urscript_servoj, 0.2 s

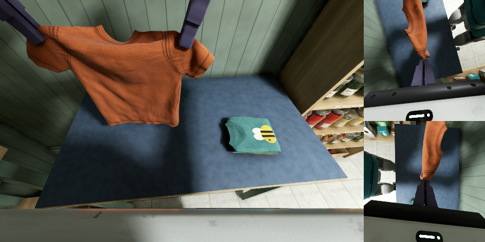R joints 111 22 -68 90 -68 100 -10, 415 -9 360, 6 31 -95, 100 -6 5, 3. L joints 121 57 -85 87 -58 109 -51, 431 274 360, 3 -31 -95, -100 5 -5, 3. Torso joints 321. Base. Head 0 54. Camera 143 0 480, 58 0 -81, 0 -100 0
servoj([1.9387, 0.3822, -1.1940, 1.5667, -1.1797, 1.7386, -0.1698]) # right
rq_move(249) # right
servoj([2.1194, 0.9892, -1.4842, 1.5231, -1.0088, 1.8944, -0.8885]) # left
rq_move(249) # left
set_torso([0.321])
set_base([0.000, 0.000, 0.0000])
set_head([-0.0016, 0.9497])

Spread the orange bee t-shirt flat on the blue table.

servoj([1.9394, 0.3901, -1.1857, 1.6071, -1.1620, 1.7351, -0.1312]) # right
rq_move(255) # right
servoj([2.1211, 1.0087, -1.4767, 1.5566, -0.9866, 1.9083, -0.8690]) # left
rq_move(255) # left
set_base([0.000, 0.000, 0.0001])
